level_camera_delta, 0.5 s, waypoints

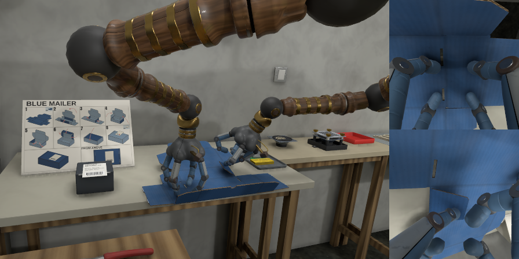R 150 400 1081, -50 85 17, -83 -53 19, 13, tips 0 1 177, 34 0 132, 0 34 132, -34 0 133. L -20 434 920, -3 100 -1, -40 -3 -91, 71, tips 0 45 179, 45 0 179, 1 -46 179, -44 0 179. Base. Camera 457, 1 24 97, 100 -5 0

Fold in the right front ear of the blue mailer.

R550429490498497502502t500498501i500500500m500500500r500500500 L501505500499500501505t500500500i505500502m497495502r500500500 B500500500
